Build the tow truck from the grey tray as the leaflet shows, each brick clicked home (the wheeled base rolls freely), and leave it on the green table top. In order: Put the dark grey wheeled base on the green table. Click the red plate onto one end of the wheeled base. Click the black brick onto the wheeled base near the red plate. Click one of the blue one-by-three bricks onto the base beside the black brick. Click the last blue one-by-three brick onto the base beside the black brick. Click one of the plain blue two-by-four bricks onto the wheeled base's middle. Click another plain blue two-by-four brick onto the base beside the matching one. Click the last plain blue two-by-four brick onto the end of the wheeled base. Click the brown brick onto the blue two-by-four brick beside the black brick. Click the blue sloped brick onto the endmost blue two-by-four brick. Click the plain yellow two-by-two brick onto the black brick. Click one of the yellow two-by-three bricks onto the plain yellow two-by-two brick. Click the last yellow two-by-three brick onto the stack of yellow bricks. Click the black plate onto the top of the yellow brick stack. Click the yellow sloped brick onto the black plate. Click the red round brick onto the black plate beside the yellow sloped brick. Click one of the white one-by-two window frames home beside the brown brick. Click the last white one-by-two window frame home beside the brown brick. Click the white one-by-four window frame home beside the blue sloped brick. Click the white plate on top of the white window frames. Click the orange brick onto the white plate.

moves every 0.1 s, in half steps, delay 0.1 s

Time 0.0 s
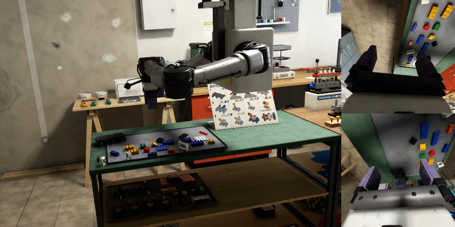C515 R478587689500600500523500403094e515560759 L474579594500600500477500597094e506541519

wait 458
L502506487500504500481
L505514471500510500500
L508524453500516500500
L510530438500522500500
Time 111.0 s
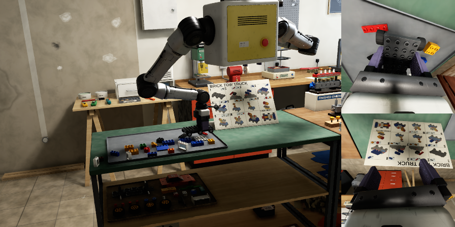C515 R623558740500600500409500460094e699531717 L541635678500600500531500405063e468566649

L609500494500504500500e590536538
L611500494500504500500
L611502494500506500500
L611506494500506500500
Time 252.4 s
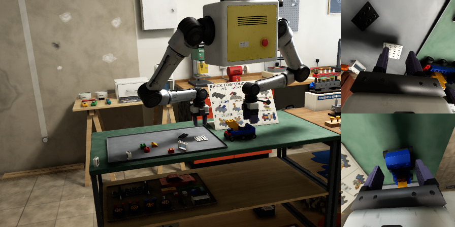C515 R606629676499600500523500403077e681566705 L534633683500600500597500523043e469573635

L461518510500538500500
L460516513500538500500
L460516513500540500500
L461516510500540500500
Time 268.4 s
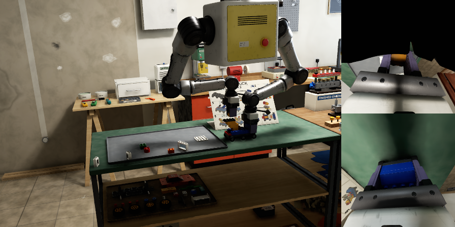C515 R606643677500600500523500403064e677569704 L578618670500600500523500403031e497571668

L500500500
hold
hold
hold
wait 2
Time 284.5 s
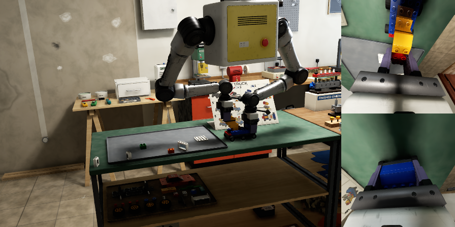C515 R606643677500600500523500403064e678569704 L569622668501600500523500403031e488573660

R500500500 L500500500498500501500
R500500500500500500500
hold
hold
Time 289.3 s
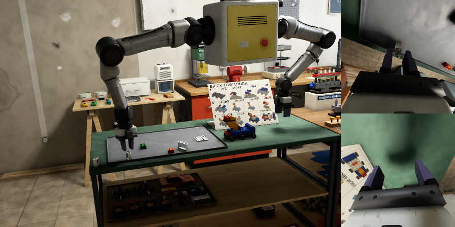C515 R659628700500600500523500403077e712520703 L440637612500600500586500551027e437515580

L500514500
L500528500
L500526500
L500514500
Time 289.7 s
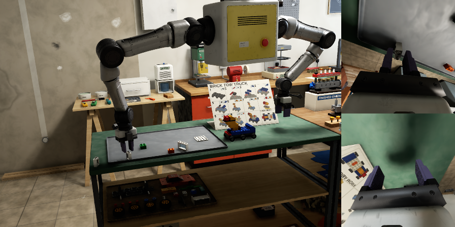C515 R659628700500600500523500403077e712520703 L440639612500600500586500551027e437518581

L499510498
L500512500
L500508500
hold
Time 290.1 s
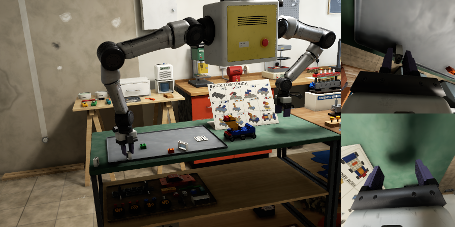C515 R659628700500600500523500403077e712520703 L440642612500600500586500551027e437520582

hold
L500500500500500500473
hold
hold
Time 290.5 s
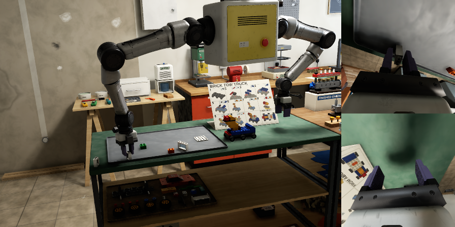C515 R659628700500600500523500403077e712520703 L440643612500600500586500551026e437520582

hold
hold
hold
L500492500
L500478500
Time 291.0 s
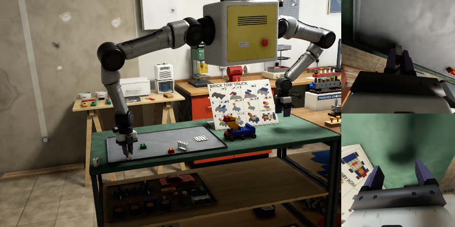C515 R659628700500600500523500403077e712520703 L440643612500600500586500551015e437520582

L509464508500504500500
L528458522500512500500
L553462540500522500500
L571470553500528500500
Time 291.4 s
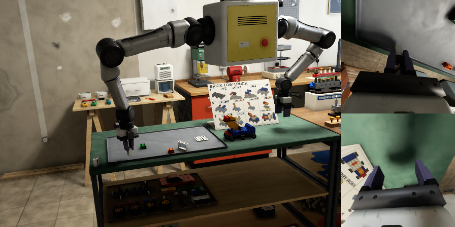C515 R659628700500600500523500403077e712520703 L442636614500600500588500548015e437516581

L582476560500532500500
L587478562500534500500e496524527
L585478563500534500500
L586478565500534500500
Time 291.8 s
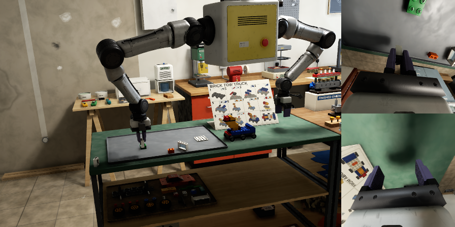C515 R659628700500600500523500403077e712520703 L459630626500600500596500527015e436518583

L587478562499534498500
L587478562499532498500
L585478561500532500500
L587478560500534500500
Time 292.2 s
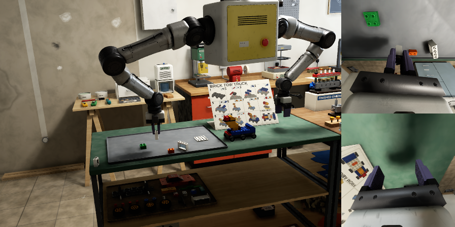C515 R659628700500600500523500403077e712520703 L477625639500600500600500502015e436527592

L590478557500534500500e509556568
L591478555500534500500e514556575
L592478550500534500500e519556580
L593478548500534500500
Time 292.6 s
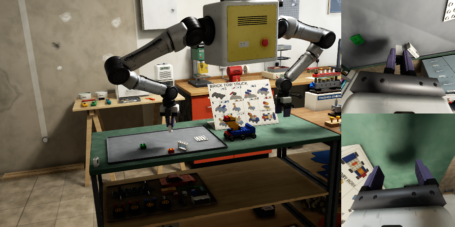C515 R659628700500600500523500403077e712520703 L496621652499600500597500477015e439539606

L594478545500534500500
L598478542499534498500
L600478537499534498500
L601478535500534500500
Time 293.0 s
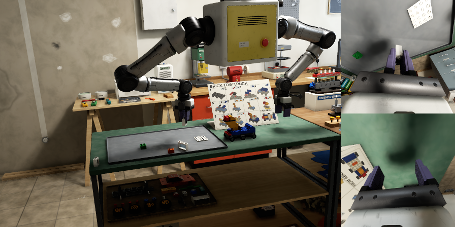C515 R659628700500600500523500403077e712520703 L516616662500600500589500454015e446551624

L600478531500534500500e563540599
L602478528500534500500
L601478526500534500500
L603478521500534500500
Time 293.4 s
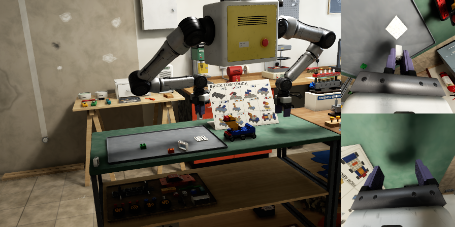C515 R659628700500600500523500403077e712520703 L537611669500600500574500433015e460561645

L603478521499534498500
L603478521499534498500
L602484524502532499500
L604490523502534499500e600502569
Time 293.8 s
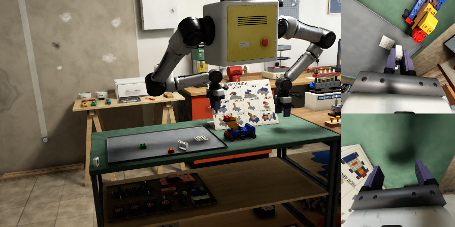C515 R659628700500600500523500403077e712520703 L559607673500600500555500416015e479566662

L606498523500534500500e602496562
L606504523500534500500
L588526518500528500500
L556560511499518498500
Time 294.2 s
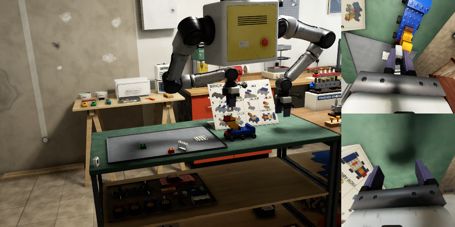C515 R659628700500600500523500403077e712520703 L582606678499600500532500405015e501566675

L525580505499510498500
L506576500
L500556500
L498536501
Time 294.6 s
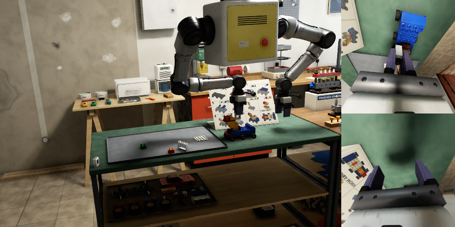C515 R659628700500600500523500403077e712520703 L590620680500600500523500403015e509569674

L498520501
hold
hold
hold
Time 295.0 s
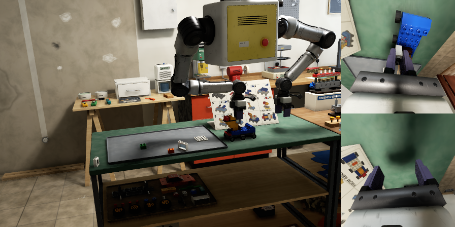C515 R659628700500600500523500403077e712520703 L590625680500600500524500403015e509570673

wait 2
L499508498
L501518496
L503520495
L503516497
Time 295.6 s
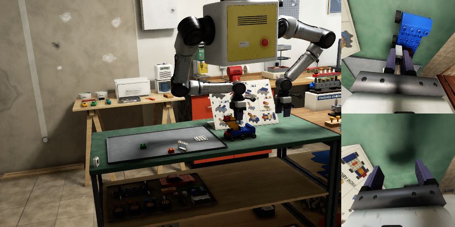C515 R659628700500600500523500403077e712520703 L590627680500600500524500403015e509571672

L501512497
L499508498
L499506498
L500504500
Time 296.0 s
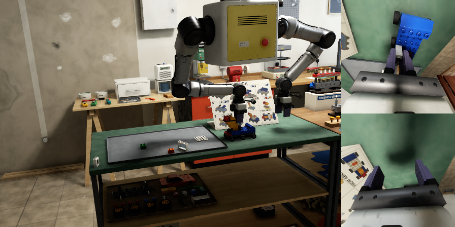C515 R659628700500600500523500403077e712520703 L590630679500600500524500403015e509572671

L500504500
L498504501
L498506501501500502500
L498510501
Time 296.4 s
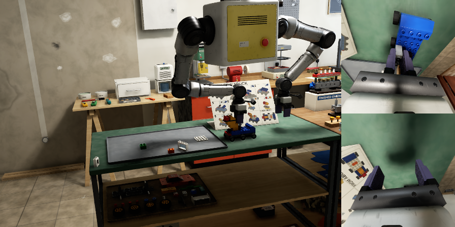C515 R659628700500600500523500403077e712520703 L590630679500600500524500403015e509572671

L498510501
L498510501
hold
hold
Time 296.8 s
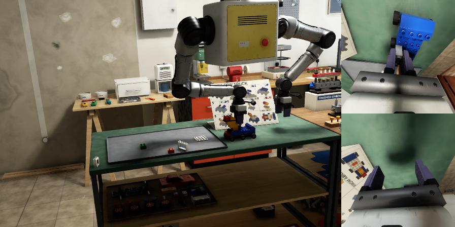C515 R659628700500600500523500403077e712520703 L590631679500600500523500403015e510572671

L498506501
L498502501
hold
L498500501
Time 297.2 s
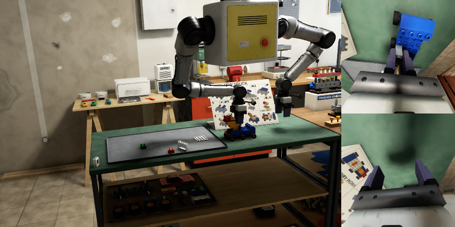C515 R659628700500600500523500403077e712520703 L590631679500600500523500403015e510572671

hold
hold
hold
hold
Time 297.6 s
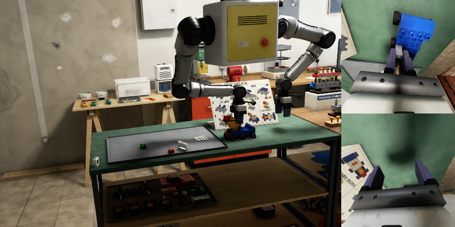C515 R659628700500600500523500403077e712520703 L590631679499600500523500403015e510572671

L501500502502500499510
L501500502502500499505
L500500500500500500500
hold
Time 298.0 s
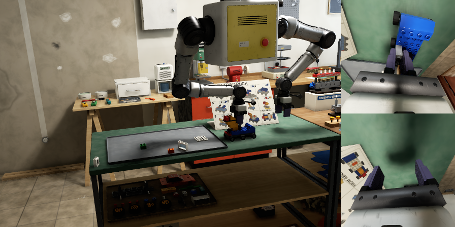C515 R659628700500600500523500403077e712520703 L590631679500600501524501403015e510572671

hold
hold
L500492500
L500476500
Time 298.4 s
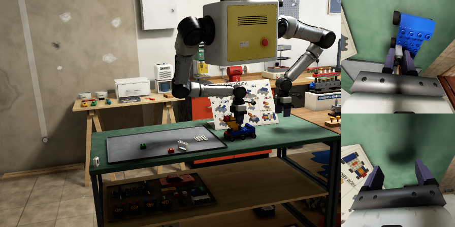C515 R659628700500600500523500403077e712520703 L590631679500600500524500403020e510572671

L500456500
L500436500e495480523
L483430493500496500500
L454438481500492500500
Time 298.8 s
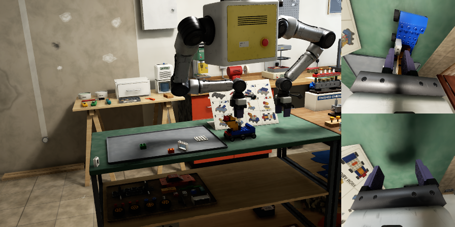C515 R659628700500600500523500403077e712520703 L590620679500600501524501403020e509570673

L423458468498486501507
L404482462498484501500
L399496459500482500500
L398502457500480500500
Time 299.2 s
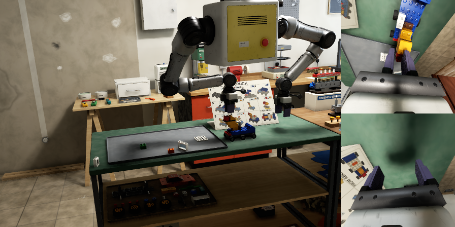C515 R659628700500600500523500403077e712520703 L573613672500600500533500406025e494568670

L398506457500480500500
L396510458500482500500e401478435
L398512457498482501500e404470430
L399514459498482501500e408466422
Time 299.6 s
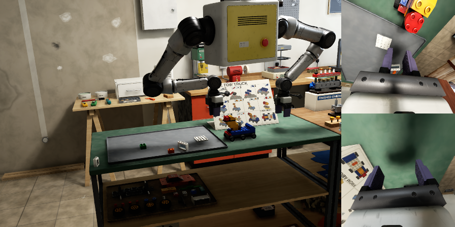C515 R659628700500600500523500403077e712520703 L551614663500600501546500411027e473565657

L400516456500482500500e413462412
L398516457500482500500e418454407
L399514459500482500500e423446405
L399514459501482502500e432442404
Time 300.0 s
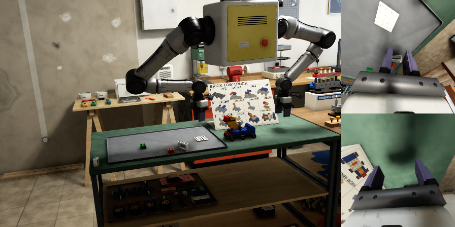C515 R659628700500600500523500403077e712520703 L530617654500600500558500418027e454557638

L399516459501482502500e442438403
L399516459500482500500e450432403
L399514459500480500500e459428406
L399514459500480500500
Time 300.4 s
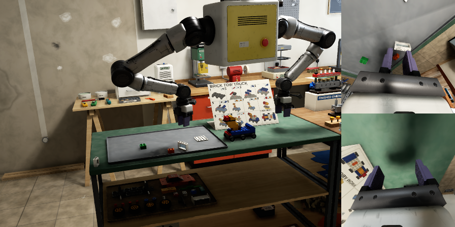C515 R659628700500600500523500403077e712520703 L508620645500600500568500427027e441544618

L399514459498482501500
L401514458498482501500
L401514458500482500500
L398516457500482500500
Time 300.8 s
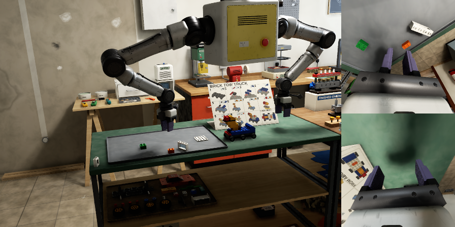C515 R659628700500600500523500403077e712520703 L487623636500600500578500437027e435529600

L398516457500482500500
L399514459500482500500
L399514461500482500500
L399514459501482502500
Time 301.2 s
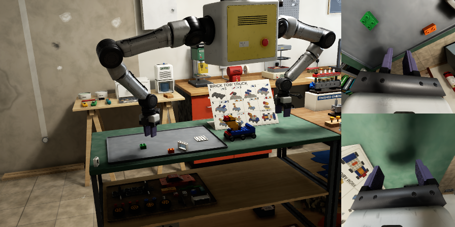C515 R659628700500600500523500403077e712520703 L465626627500600500586500448027e435518587

L399514459501480502500
L401514458500480500500
L401514458500482500500
L399514459500482500500
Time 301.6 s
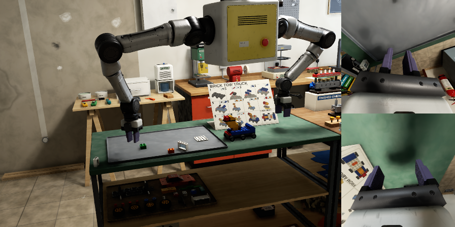C515 R659628700500600500523500403077e712520703 L444630618500600500592500461027e436512581

L399514459500482500500
L399514459500482500500
L401514458500482500500
L401514460500482500500
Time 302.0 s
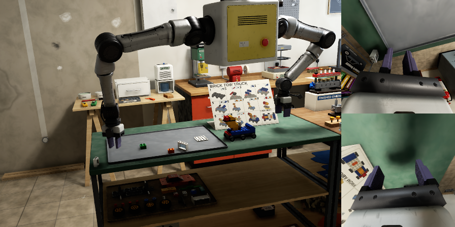C515 R659628700500600500523500403077e712520703 L422633609500600500596500473027e436511580

L411514465500484500500
L428514471499486503500
L451516478498490501500
L473516488e498516520
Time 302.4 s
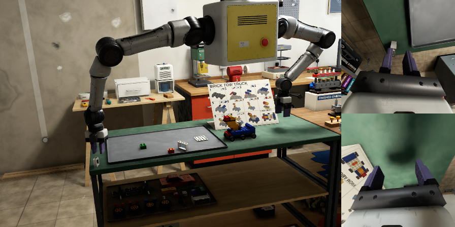C515 R659628700500600500523500403077e712520703 L405636602500600500599500484027e436515583

L488512495500498500500
hold
hold
hold
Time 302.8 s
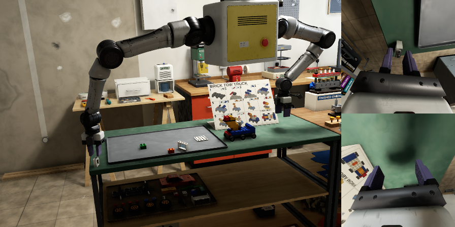C515 R659628700500600500523500403077e712520703 L402637601500600500599500486027e436518586

hold
L502516499
L503528497500502500500
L504526499
L501514497
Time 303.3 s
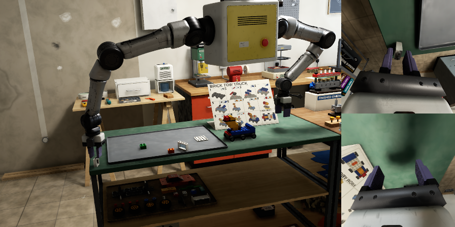C515 R659628700500600500523500403077e712520703 L403640601500600500599500485027e436521588

L497510499
L500512500
hold
hold
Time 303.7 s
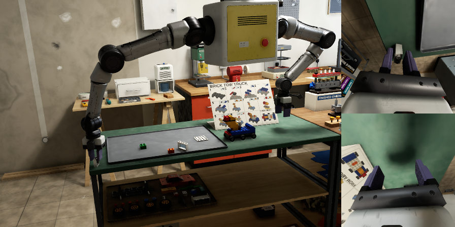C515 R659628700500600500523500403077e712520703 L403643601500600500599500485027e436524589

hold
L498500501500500500473
hold
L500500500
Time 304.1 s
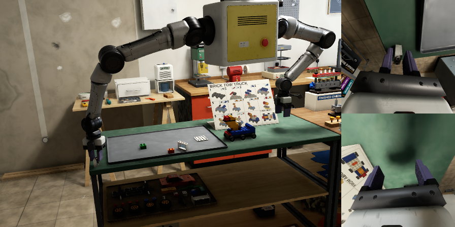C515 R659628700500600500523500403077e712520703 L403644601500600500599500485027e436524589

hold
hold
hold
L500498500
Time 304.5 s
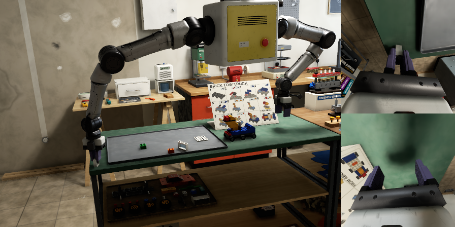C515 R659628700500600500523500403077e712520703 L403644601500600500599500485016e436524589

L503486501
L508472504500502500500
L526466515500506500500
L551468528500510500500
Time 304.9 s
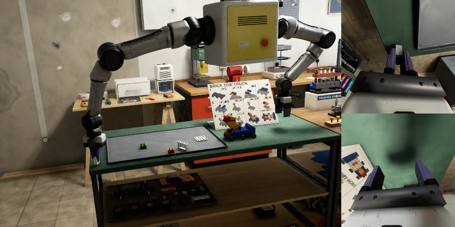C515 R659628700500600500523500403077e712520703 L404640602500600500599500484015e436521588

L574474541500514500500
L587478548500516500500
L594480550502518499500
L594480550502518499500
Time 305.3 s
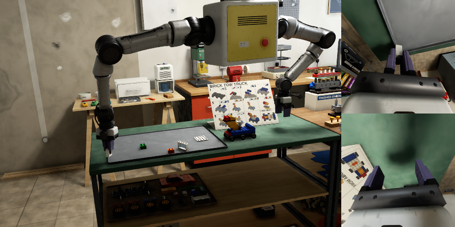C515 R659628700500600500523500403077e712520703 L420634610499600500597500474015e436513583

L594480552500518500500
L592480552500518500500
L592480550500518500500
L594482550499516498500
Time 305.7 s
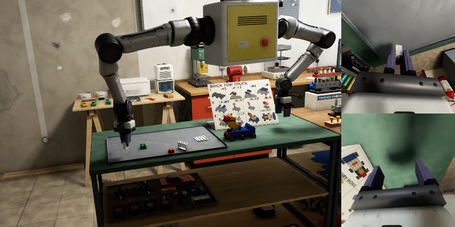C515 R659628700500600500523500403077e712520703 L440630621499600500592501461015e436512582

L594482550499516498500
L594480552500518500500e494522533
L594480550500518500500e493524538
L594480550500518500500e494530548
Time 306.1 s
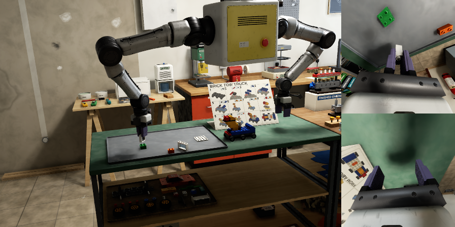C515 R659628700500600500523500403077e712520703 L460626632499600500586500450015e435515587

L595482547500518500500
L597480547500518500500
L598480542499518498500
L598480538499518498500
